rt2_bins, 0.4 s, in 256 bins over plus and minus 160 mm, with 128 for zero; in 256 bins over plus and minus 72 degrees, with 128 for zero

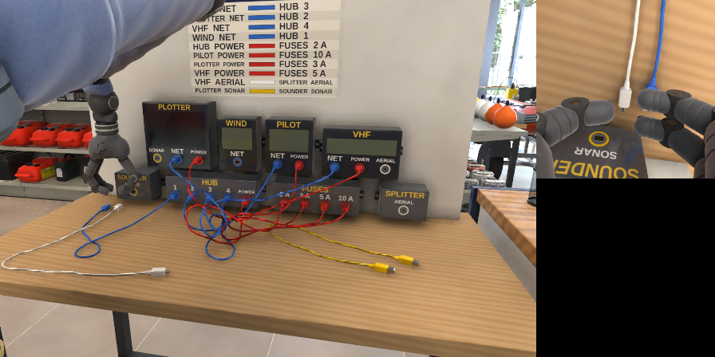R 821 184 59, 6 4 -100, -20 98 3, 20, tips 0 -22 159, 15 20 160, -15 20 160. Base. Camera -103 -538 413, 93 26 -28, 27 -96 0

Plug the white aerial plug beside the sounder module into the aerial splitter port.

0 128 126 96 135 135 122 215 128 128 128 128 128 128 128 128 128 128 128 128
